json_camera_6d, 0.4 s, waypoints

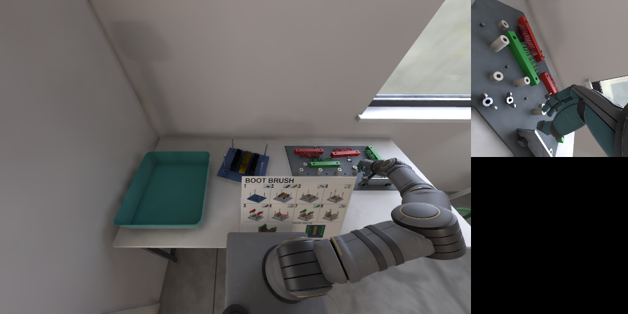R 624 78 769, 35 60 72, 0 -77 64, 17, tips 12 25 105, 20 54 105, 5 55 105. Base. Head 0 50. Camera 749, 0 -64 -76
{"arm": {"position": [0.624, 0.078, 0.769], "rotation": [-0.938, 0.224, 0.263, -0.004, -0.767, 0.642], "gripper": 0.017, "thumb": [0.012, 0.025, 0.105], "index": [0.020, 0.054, 0.105], "middle": [0.005, 0.055, 0.105]}, "base": [0.000, 0.000, 0.000], "head": [0.000, 0.871]}

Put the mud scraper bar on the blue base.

{"arm": {"position": [0.628, 0.079, 0.770], "rotation": [-0.940, 0.222, 0.260, -0.004, -0.767, 0.642], "gripper": 0.018, "thumb": [0.013, 0.024, 0.105], "index": [0.020, 0.054, 0.105], "middle": [0.005, 0.055, 0.105]}, "base": [-0.001, -0.077, -0.006], "head": [-0.001, 0.871]}
